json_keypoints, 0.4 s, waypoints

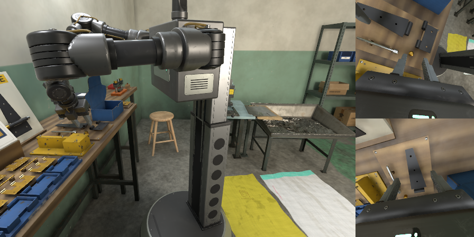R 541 -209 84, 0 0 -100, -42 -91 0, 80. L 465 -73 75, -22 -45 -86, -95 29 9, 40. Base. Camera 371 782 396, -35 -86 -37, -93 37 0
{"right": {"points": [541.4, -208.9, 204.3, 562.4, -163.6, 84.3, 520.3, -254.4, 84.3]}, "left": {"points": [491.6, -18.5, 178.9, 436.4, -64.3, 78.1, 494.0, -81.7, 72.6]}, "base": [0.0, 0.0, 0.000]}

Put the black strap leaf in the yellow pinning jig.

{"right": {"points": [541.2, -208.8, 204.5, 562.2, -163.5, 84.5, 520.2, -254.2, 84.5]}, "left": {"points": [492.0, -22.6, 164.3, 441.4, -74.1, 63.7, 498.2, -94.7, 63.9]}, "base": [0.1, 0.0, 0.000]}
